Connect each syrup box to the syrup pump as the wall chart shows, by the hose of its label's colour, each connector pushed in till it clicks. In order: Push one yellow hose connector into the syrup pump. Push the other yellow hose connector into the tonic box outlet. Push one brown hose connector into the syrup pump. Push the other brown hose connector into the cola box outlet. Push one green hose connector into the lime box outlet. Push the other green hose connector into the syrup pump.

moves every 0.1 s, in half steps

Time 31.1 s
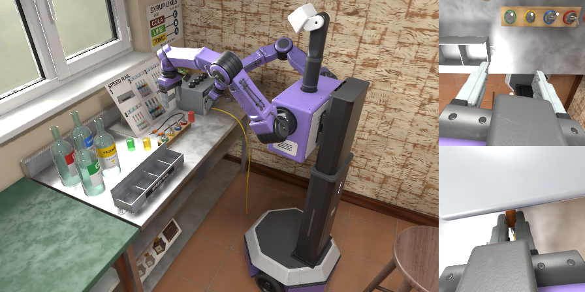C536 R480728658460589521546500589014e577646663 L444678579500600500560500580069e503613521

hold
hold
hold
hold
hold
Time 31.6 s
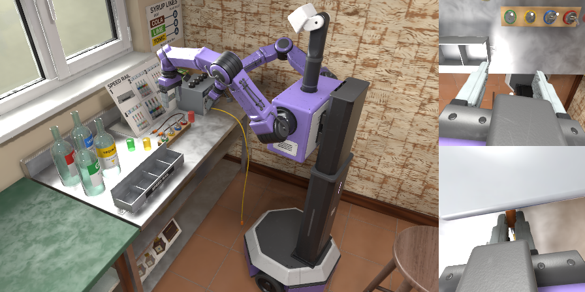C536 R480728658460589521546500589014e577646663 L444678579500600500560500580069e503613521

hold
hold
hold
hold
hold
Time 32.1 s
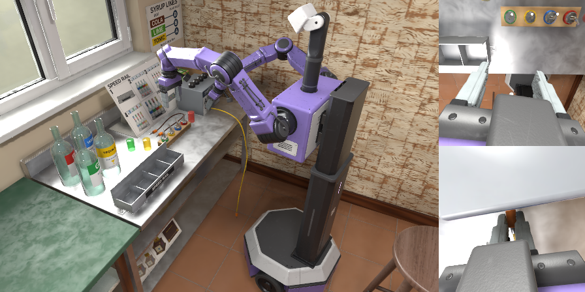C536 R480728658460589521546500589014e577646663 L444678579500600500560500580069e503613521

hold
hold
hold
hold
hold
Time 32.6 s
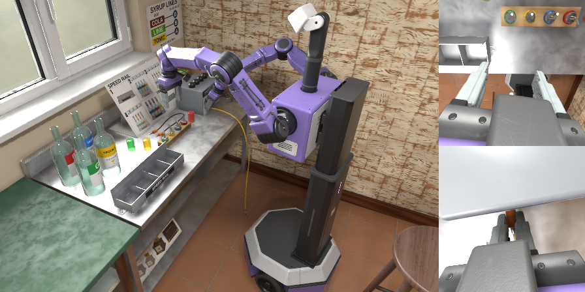C536 R480728658460589521546500589014e577646663 L444678579500600500560500580069e503613521

hold
hold
hold
hold
hold
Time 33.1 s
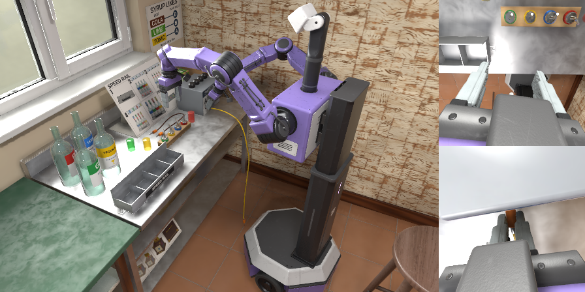C536 R480728658460589521546500589014e577646663 L444678579500600500560500580069e503613521

hold
hold
hold
hold
hold
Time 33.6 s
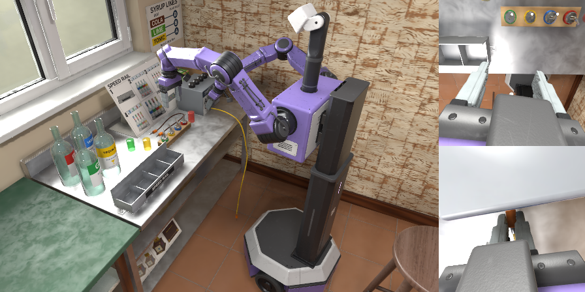C536 R480728658460589521546500589014e577646663 L444678579500600500560500580069e503613521

hold
hold
hold
hold
hold
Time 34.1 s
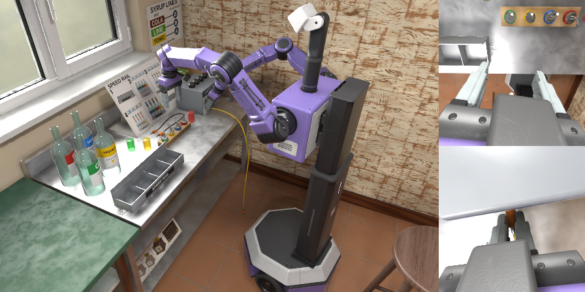C536 R480728658460589521546500589014e577646663 L444678579500600500560500580069e503613521

hold
hold
hold
hold
hold
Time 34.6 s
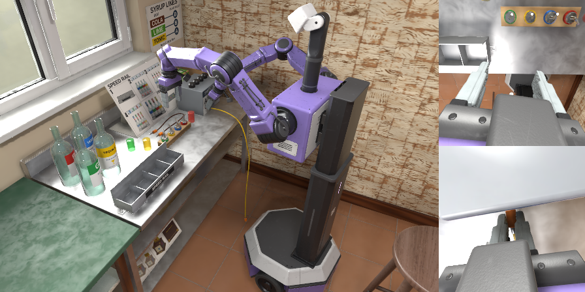C536 R480728658460589521546500589014e577646663 L444678579500600500560500580069e503613521

hold
hold
hold
hold
hold
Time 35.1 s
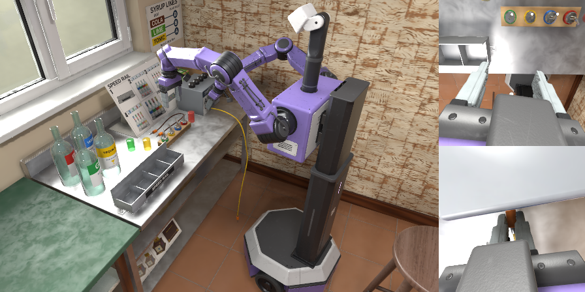C536 R480728658460589521546500589014e577646663 L444678579500600500560500580069e503613521

hold
hold
hold
hold
hold
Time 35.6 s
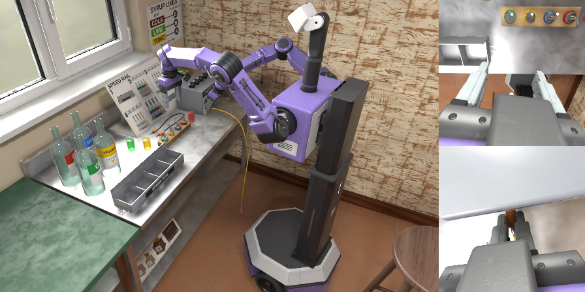C536 R480728658460589521546500589014e577646663 L444678579500600500560500580069e503613521

hold
hold
hold
hold
hold
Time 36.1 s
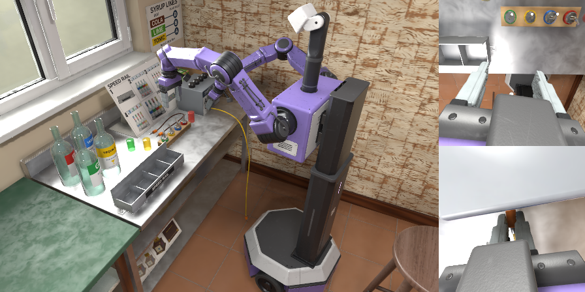C536 R480728658460589521546500589014e577646663 L444678579500600500560500580069e503613521

hold
L494504498
R492500504 L495506482500498500500
R497500501501500503515 L494508458500494500500
R500500500501500503514 L494512419500488500500e510488435
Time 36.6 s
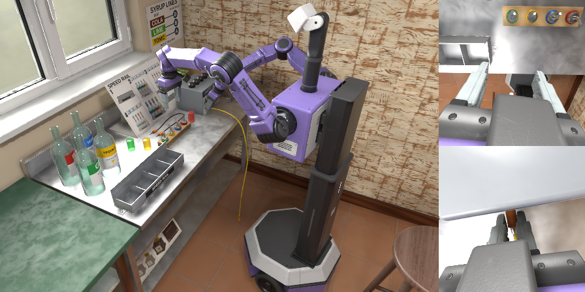C536 R480728658459589521546500589029e577646663 L443679576500600500560500580069e503612519

R505498496 L494514386500482500500
R511478495 L499514365500480500500
R519460493500502500508 L501514361500480500500
R534450496498508496500 L500514377500482500500
R548452496494514491500 L498514395498484499500
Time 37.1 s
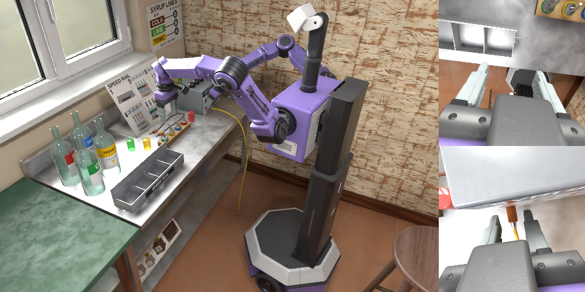C536 R482723657460589521547500588036e580642663 L443682551499600501549500587069e508610500

R559452498493518488500e539464507 L500514409498488496500e543474500
R578458502488526482506 L501514405498486499500e565456560
R607466506482536476500 L503514387498484499500e576450589
R633478509475548469506 L504514371499480502500e565464579
R649490508468554465500 L509518360499478502500e546478554
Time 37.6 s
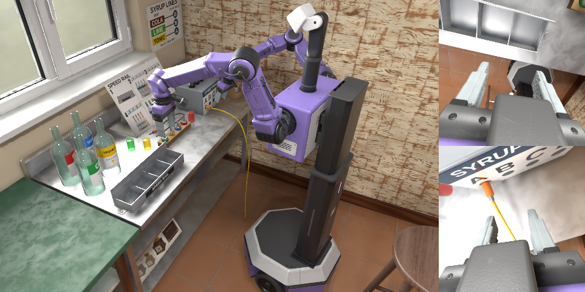C536 R497716658472594520561501579048e590635665 L443685533501600500541499591069e519603508

R653500505464558464505 L513524357499478502500e529488532
R651506507460560466500 L518530358499480502500e517494514
R650512509458560470506 L523534361499480502500e509498504
R650514509456562473500 L530538364499480502500e499500509
R644522504452562478505 L535540365498482499500e488504518
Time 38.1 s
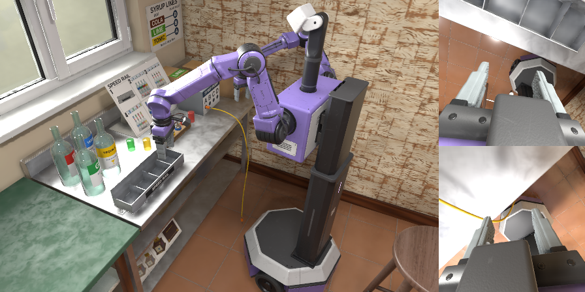C536 R530716660500600498590501545059e609633671 L447692501500600501525499597069e523601511

R633530502450562481500 L539544365498482499500e476508525
R618546499448562485504 L543544367498482499500e466514526
R602560495447562489500 L544548369498482499500e456520519
R582580492448562494503 L544546373497482501500e447526515
R563600489448560499500 L542546376497484501500e438530509
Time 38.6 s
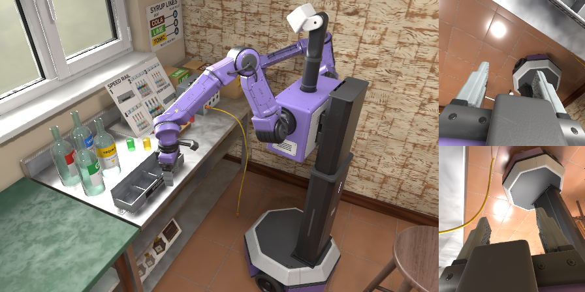C536 R552724660501594466600501506071e632645677 L454700477500600501514499599069e516604514

R538618487452558504500 L537538395497486501500e442530500
R515628488455554506500 L528530418498490499500e457524488
R498634489463548509503 L518520447498492499500
R487636491466544511500 L510512471
R479636491470542513500
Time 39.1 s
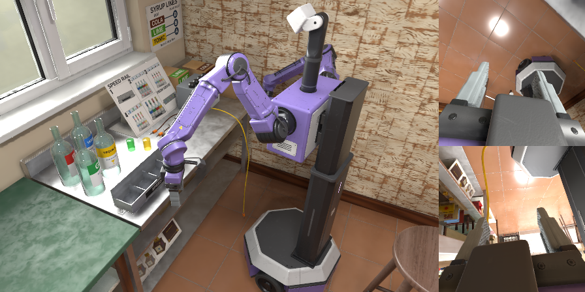C536 R557751657478576439594500465074e637662680 L461706458500600501505499600069e508608513

R477638492471542514500
R474636492474542517503
R474638492475542519500
R474636492477542521500
R474636492476544522500
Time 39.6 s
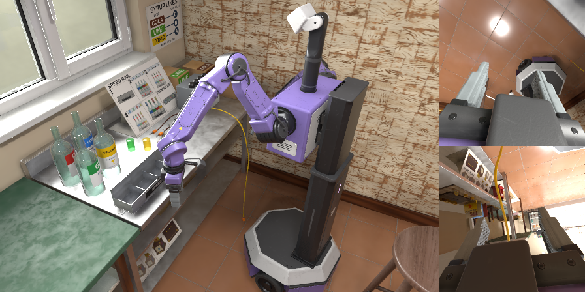C536 R552776656455561435582499443077e629680681 L461707458500600500505500600069e508609513

R474632495477542523500
R476626496480540523500
R479610496484536521503
R483584496489528517500
R488556497494520513500
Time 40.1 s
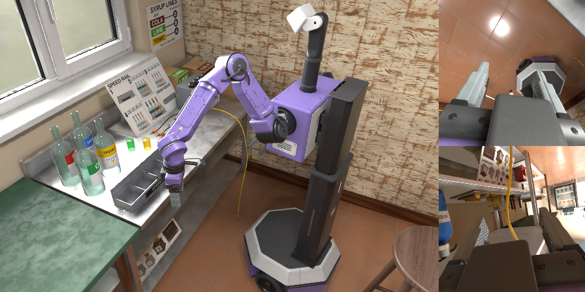C536 R548803655430542443563499422080e623705674 L461706458500600500505500600069e508609513

R492528497497512508500
hold
hold
hold
hold
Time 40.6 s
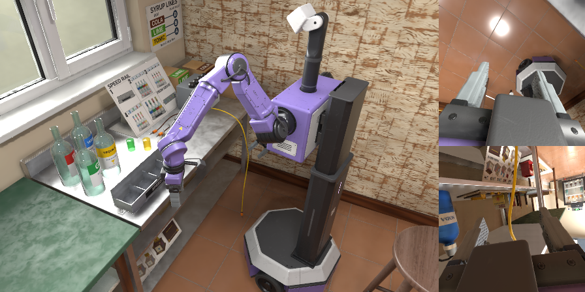C536 R547807654426539446559500419080e622709671 L461707458500600500505500600069e508609513

hold
hold
hold
hold
hold
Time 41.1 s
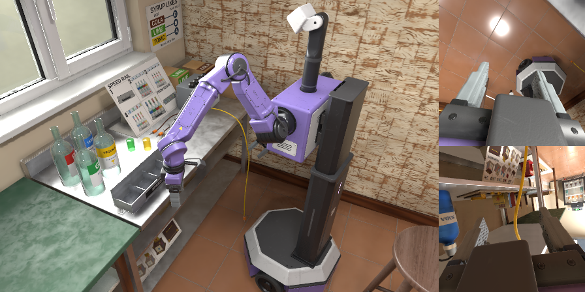C536 R547806654426539446559500419080e622709671 L461707458500600500505500600069e508609513

R499504502e505508496 L500504500
R499510502e505514496 L500510500e500510500
R500518500e502522497 L500518500e500518500
R501528498e500528500 L500528500e500528500
R500534500e500536500 L500536500e500536500
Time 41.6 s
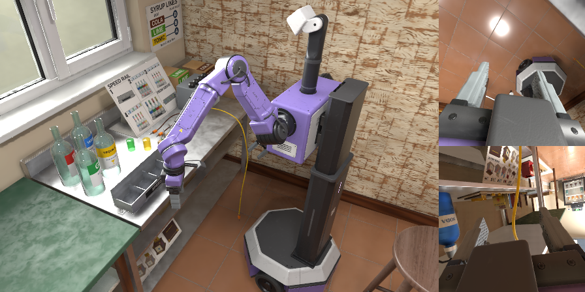C536 R547809654426539446559500419080e622712671 L461709458500600500505500600069e508611513

R500544500e500544500 L500544500e500544500
R500550500e498552499 L500550500e500550500
R500558500e497558498 L500558500e498554499
R500566500e493564493 L500566500e497558498
R500564500e494564494 L500564500e497558498
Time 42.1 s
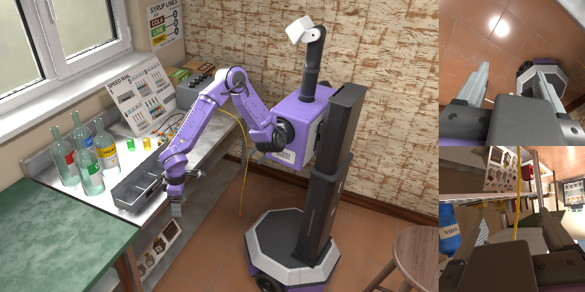C536 R547820654426539446559500419080e622723670 L461720458500600500505500600069e507621512

R500560500e498560496 L500558500e498556499
R500554500e500554500 L500552500e502554501
R500556500e498556499 L500554500e500554500
R500552500e500554500 L500554500e500554500
R500554500e500554500 L500554500e500554500
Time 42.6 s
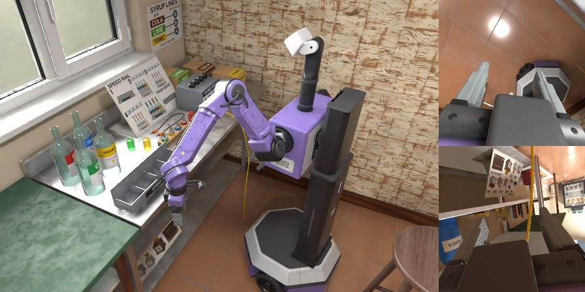C536 R547832654426539446559500419080e621735670 L461732458500600500505500600069e507632512

R500552500e502552501 L500552500e502554501
R500554500e500554500 L502554501e502554501
R500552500e500554500 L500552500e502554501
R500552500e500552500 L500552500e500554500
R500554500e498556499 L500554500e500554500
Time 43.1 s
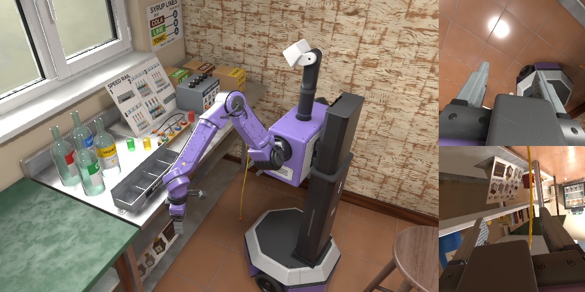C536 R547843654426539446559500419080e622745670 L461743458500600500505500600069e507643512

R500554500e498556499 L500554500e500554500
R500554500e498556499 L500554500e500554500
R500554500e500554500 L500554500e500554500
R500552500e500554500 L500552500e500554500
R500552500e500554500 L500552500e500554500
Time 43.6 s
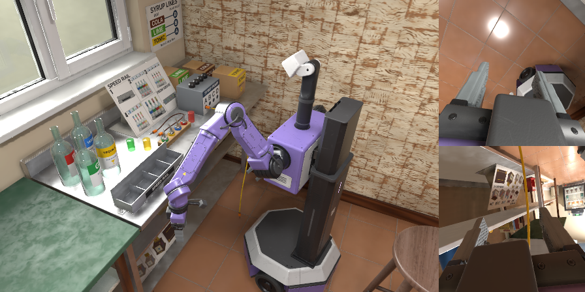C536 R547854654426539446559500419080e621757670 L461754458500600500505500600069e507654512

R500552500e500552500 L500552500e500552500
R502552501e500554500 L500552500e500552500
R502552501e500552500 L500552500e500552500
R500552500e500552500 L500552500e500552500
R500552500e500552500 L500552500e500552500
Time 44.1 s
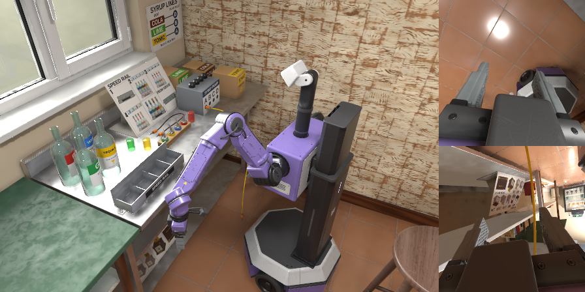C536 R547864654426539446559500419080e621767670 L461764458500600500505500600069e507665512

R500552500e500552500 L500552500e500552500
R500552500e500552500 L500552500e502552501
R500550500e502552501 L500550500e502552501
R500552500e500554500 L500552500e502552501
R500550500e500552500 L500550500e502552501
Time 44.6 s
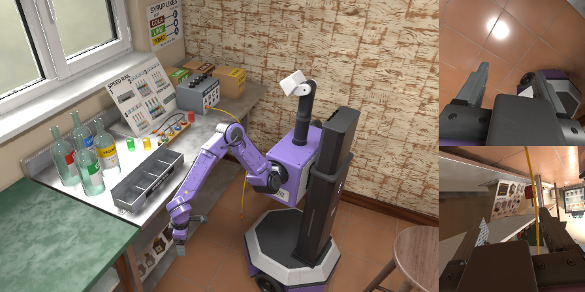C536 R547875654426539446559500419080e622778670 L461775458500600500505500600069e507676512

R500554500e498554499 L500552500e500552500
R500550500e499550502 L500550500e502552501
R500554500e500554500 L500554500e500554500
R500552500e502554501 L500554500e500554500
R500554500e500556500 L500554500e500554500
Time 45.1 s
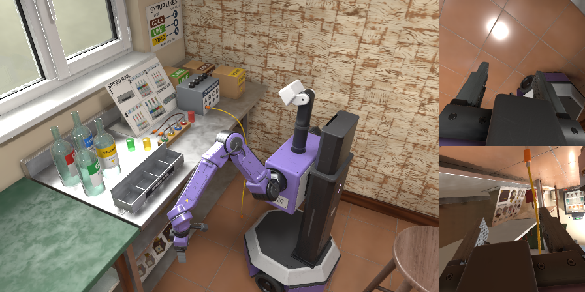C536 R547886654426539446559500419080e622789670 L461786458500600500505500600069e507686512

R500554500e500554500 L500554500e500554500
R500556500e498556499 L500554500e500554500
R500554500e500554500 L500554500e500554500
R500554500e500554500 L500554500e500554500
R500552500e502552501 L500552500e502554501
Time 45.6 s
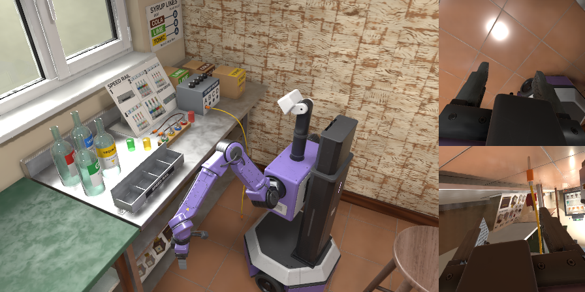C536 R547896654426539446559500419080e622800670 L461796458500600500505500600069e507697512

R500548500e502550504 L500548500e503554502
R500542500e506546506 L500542500e505552503
R500536500e506538506 L500536500e505544503
R500528500e505530503 L500528500e503534502
R500518500e502520501 L500518500e502522501
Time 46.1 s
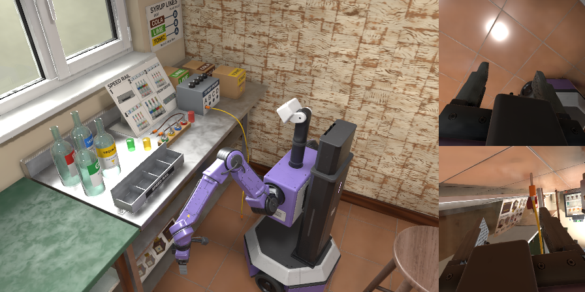C536 R547905654426539446559500419080e622808671 L461805458500600500505500600069e508707513

hold
hold
hold
R499502497500498500487
R493504488498494499500
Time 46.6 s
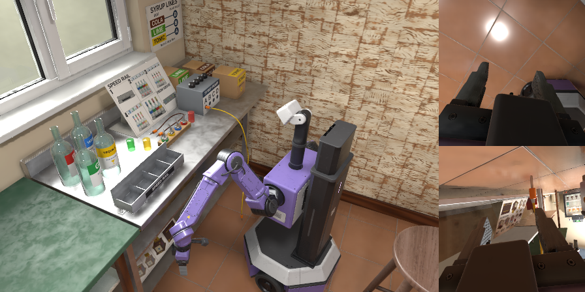C536 R547906654426539446559500419067e623810671 L461806458500600500505500600069e508708513

R488506475499490497493
R475512455499480494500
R466516439500472493494
R459520427498466492500
R459520425499464490496
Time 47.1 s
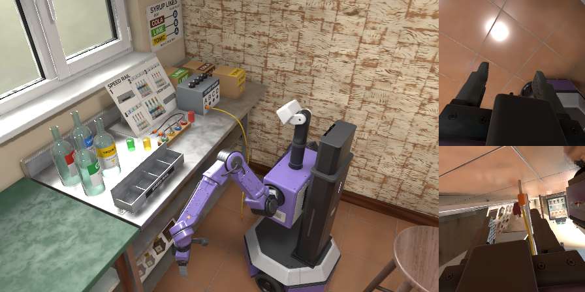C536 R541909644437541434572497430052e614812669 L461806458500600500505500600069e508708513

R460518430501468491500
R466516439500472493500
R475512455502478494500
R482508469501484496500
R491506482
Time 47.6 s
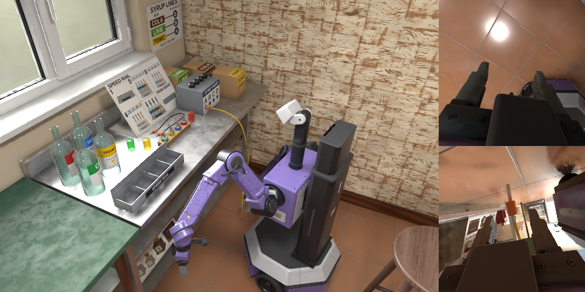C536 R535912633452544424582493444052e602814665 L461806458500600500505500600069e508708513

R496502492501496498497
R499502497500500500497
R498500499500500500500
hold
hold
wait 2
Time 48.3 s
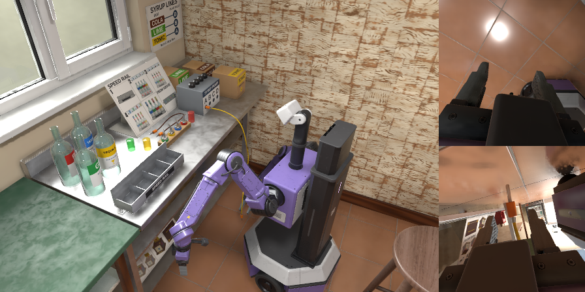C536 R535912632453544424583493444049e601815664 L461806458500600500505500600069e508708513

R497504493500500500496
R493508486500500500487
R485514476
R481518471500500500496
R483516472
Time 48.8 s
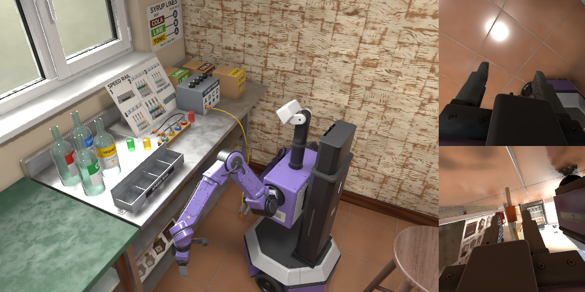C536 R533914629453544424583493445032e599816662 L461806458500600500505500600069e508708513

R488512478
R493508488
hold
R498502499
R500500500500500500494
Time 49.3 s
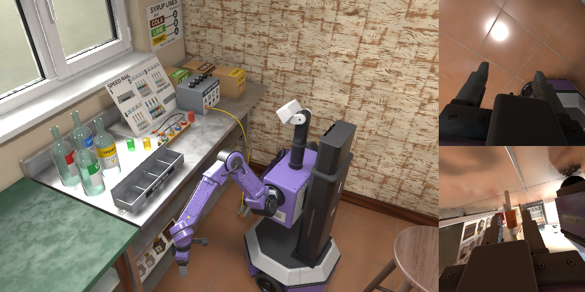C536 R531916627453544424583493444031e597818659 L461806458500600500505500600069e508708513

hold
R500500500500500500474
hold
hold
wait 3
R505486511507500497500
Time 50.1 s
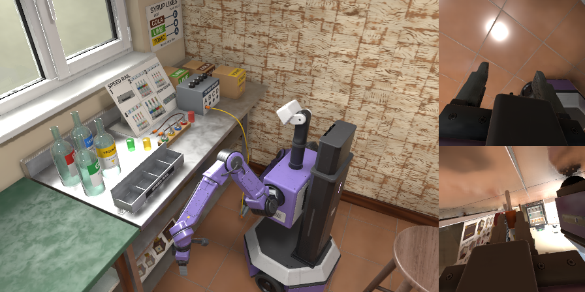C536 R531916627453544424583493444014e597818659 L461806458500600500505500600069e508709513

R510470521516498494500
R524444540530496487500
R537422553541492482500
R548408565550488478500
R553402572554484473500
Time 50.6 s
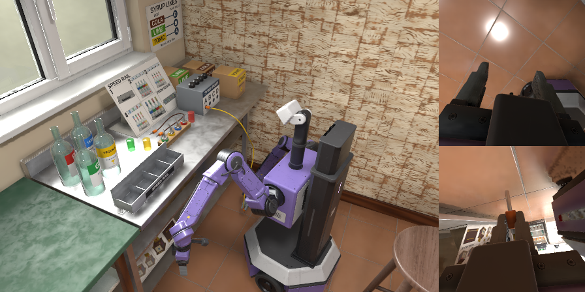C536 R535907633458560432584497445014e601798674 L461806458500600500505500600069e508709513

R560402576557480473500
R564404581558476471500
R568404586559474472500
R567404590559472472500
R569404594561472473500
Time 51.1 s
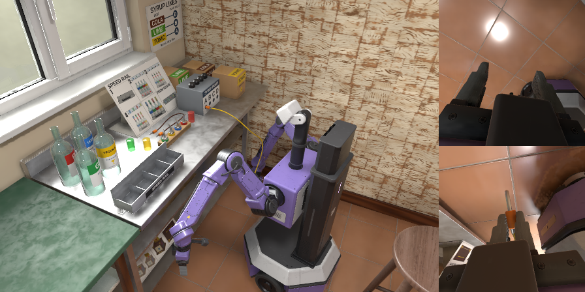C536 R547887648479588457591501458014e592759676 L461806458500600500505500600069e508708513

R568404596562470476500
R566408592559470479500
R559414585555472482500
R546430569545478487500
R532448550533486491500
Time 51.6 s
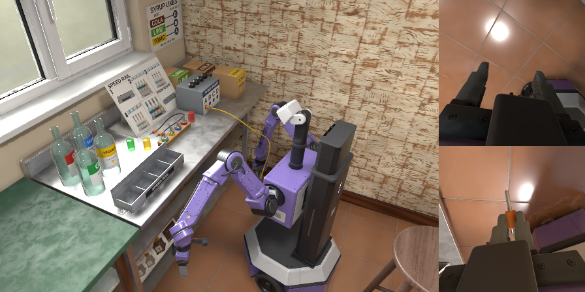C536 R561867667498600496598501479014e581732657 L461807458500600500505500600069e508708513

R519470529521492494500
hold
hold
hold
hold
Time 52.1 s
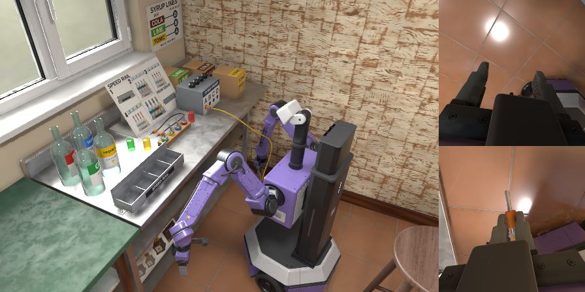C536 R563864670501600505598500483014e578728651 L461806458500600500505500600069e508709513

hold
R500498500
R500494500e504494505 L501494498e500494500
R500486500e502486504 L501488498e500486500
R500478500e502478504 L500478500e500478500
R500470500e499470502 L500470500e500470500
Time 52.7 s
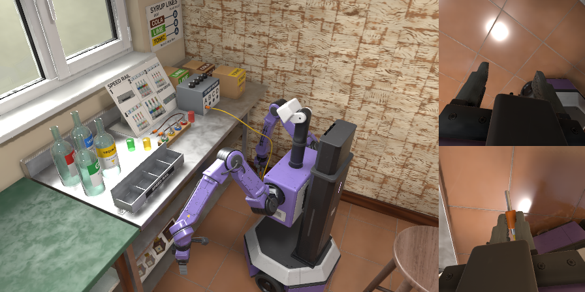C536 R563862670501600505598500482014e578726651 L461805458500600500505500600069e508707513

R500462500e500462500 L500462500e500460500
R500454500e500454500 L500452500e500452500
R500446500e503446499 L500446500e502446501
R500438500e504440498 L500438500e503444502
R500432500e507436497 L500434500e505442503
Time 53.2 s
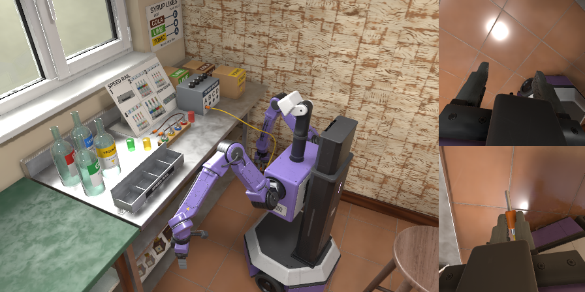C536 R563851670501600505598500483014e579717651 L461794458500600500505500600069e508697513

R500434500e505436496 L500434500e503442502
R500440500e503442499 L500440500e502444501
R500446500e500446500 L500446500e500446500
R500448500e500448500 L500448500e500446500
R500446500e500446500 L500446500e500446500
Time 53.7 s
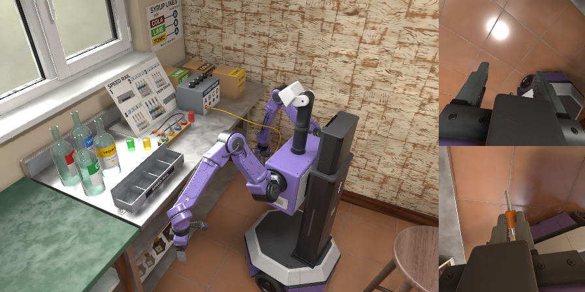C536 R563839670501600505598500483014e579704651 L461782458500600500505500600069e508686513

R500448500e499448502 L500448500e500446500
R500446500e500446500 L500446500e500446500
R500446500e500448500 L500448500e500446500
R500446500e500448500 L500448500e500446500
R500444500e500446500 L500444500e500446500
